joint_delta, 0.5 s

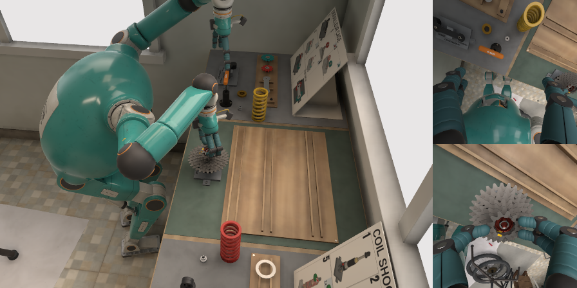R joints 97 123 -33 135 -57 100 -53, 325 -352 93, 1 -10 -99, 18 -98 10, 43, tips 0 -32 130, 12 28 131, -12 28 131. L joints 157 33 -66 71 -62 115 -8, 438 -53 251, 0 0 -100, 0 -100 0, 126, tips 0 75 145, 12 -74 147, -12 -74 147. Torso joints 260. Base. Camera 162 -1197 958, 16 70 -70, 98 -22 0

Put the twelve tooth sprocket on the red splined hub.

R490481520517483516531485t500505498i500496499m500496499
